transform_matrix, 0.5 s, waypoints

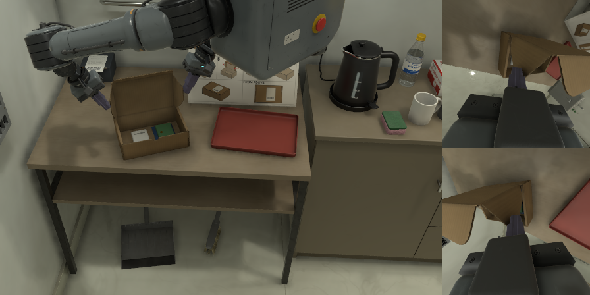R 378 -20 180, 18 43 -88, -34 -82 -47, 0. L 484 238 180, -18 -43 -88, -34 -82 47, 0. Base. Camera -717 839 1202, 53 -50 -68, -67 -74 2
right matrix: 0.923 -0.341 0.179 0.378 -0.385 -0.815 0.433 -0.020 -0.001 -0.469 -0.883 0.180; gripper: 0.000
left matrix: 0.924 -0.336 -0.180 0.484 -0.381 -0.817 -0.433 0.238 -0.002 0.469 -0.883 0.180; gripper: 0.000
base: 0.000 0.000 0.000

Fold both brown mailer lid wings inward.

right matrix: 0.865 -0.443 0.237 0.407 -0.502 -0.763 0.407 -0.067 0.000 -0.470 -0.882 0.190
left matrix: 0.966 -0.228 -0.122 0.539 -0.259 -0.852 -0.456 0.250 0.000 0.472 -0.882 0.189
